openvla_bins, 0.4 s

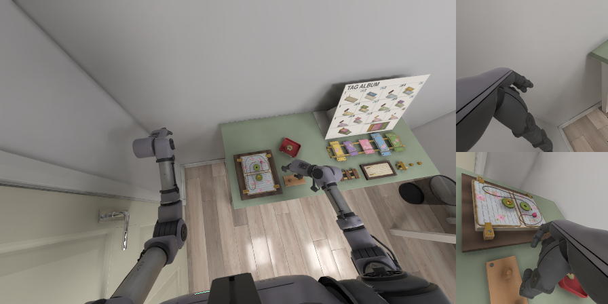R 353 120 865, 0 36 93, -81 -55 21, 27, tips 16 18 109, 23 75 110, 5 44 74, -11 40 66, -27 38 59. L -301 -44 778, 0 36 93, 15 92 -36, 96, tips 15 12 123, 26 -105 124, 5 -106 125, -16 -106 122, -40 -102 103. Base. Camera 905, 0 -36 -93

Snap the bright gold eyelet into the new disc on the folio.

167 138 128 128 128 128 70 128 128 128 128 128 128 128 128 128 128 128 128 128 128 128 128 128 128 128 128 128 255 128 128 128 128 128 128 128 128 128 128 128 128 128 128 128 128 128 128
